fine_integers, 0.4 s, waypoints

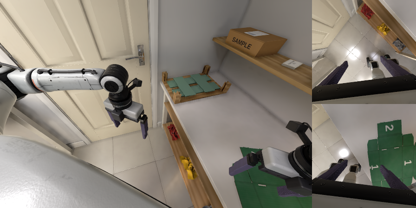R 335 -236 936, 0 0 -100, 0 -100 0, 128. L 336 234 935, 0 0 -100, -1 -100 0, 128. Base. Head 23 47. Camera 143 32 1371, 63 27 -73, 40 -92 0
33456,-23586,93583,-31370,-21,-57,12800,33606,23395,93535,31399,-94,-29,12800,0,0,0,4074,8190

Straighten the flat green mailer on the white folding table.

33519,-23565,93583,-31377,-34,-163,12800,33536,23479,93539,31436,47,60,12800,1,0,-2566,4074,8189
